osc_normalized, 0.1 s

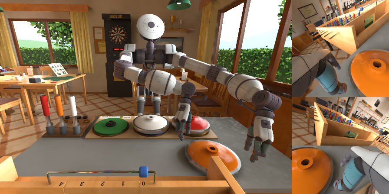R 835 172 87, 10 12 -99, 76 -64 0, 35, tips 21 20 153, 22 96 154, 9 54 93. L 981 427 86, -6 -14 -99, -94 34 1, 35, tips 21 -20 153, 22 -96 155, 8 -54 93. Base. Camera 1502 -50 505, -96 1 -29, 1 100 1

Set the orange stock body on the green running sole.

[0.003, -0.001, -0.016, 0.000, 0.000, 0.000, 0.41, 0.000, 0.000, 0.000, 0.000, 0.000, 0.000, 0.000, 0.000, 0.000, 0.001, -0.004, -0.016, 0.000, 0.000, 0.000, 0.41, 0.000, 0.000, 0.000, 0.000, 0.000, 0.000, 0.000, 0.000, 0.000, 0.000, 0.000, 0.000]
